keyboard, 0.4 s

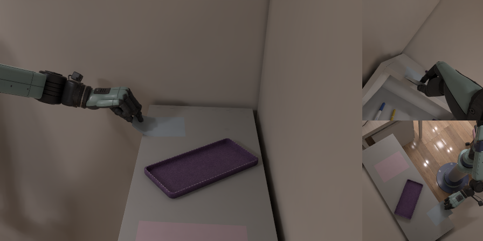R -106 595 1082, 62 79 -2, 79 -62 -2, 0, tips 15 40 125, 16 54 126, 6 43 71, -10 41 63, -21 39 57. Camera 1666, 1 48 88, 100 -2 0

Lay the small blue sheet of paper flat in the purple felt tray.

> d11 r62 s1
